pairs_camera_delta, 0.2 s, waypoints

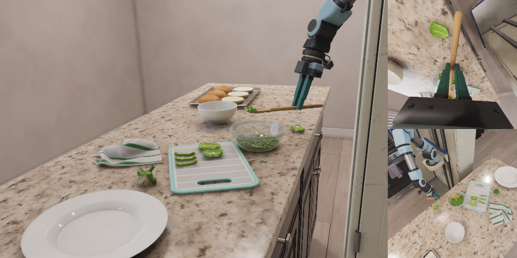R 328 -75 1111, -26 95 16, 43 27 -86, 10. Camera 393, -5 -95 -31

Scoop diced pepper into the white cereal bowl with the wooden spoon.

position x=-1 y=+5 z=+1 rotation rx=+0.4 ry=-0.8 rz=+4.2 grip=-10
